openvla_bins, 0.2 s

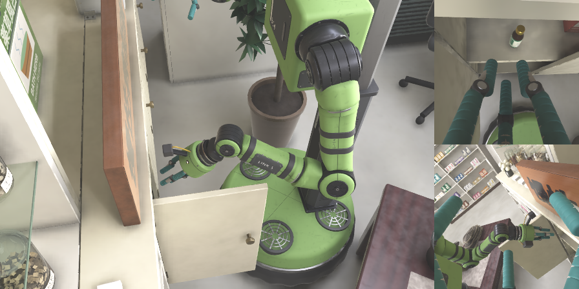R -96 -340 1050, -15 82 -55, -99 -11 11, 102. L -133 88 1197, -71 42 56, -42 -90 14, 27. Camera 1763, 0 -61 -79

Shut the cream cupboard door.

128 128 128 128 128 128 255 140 127 93 136 136 135 43
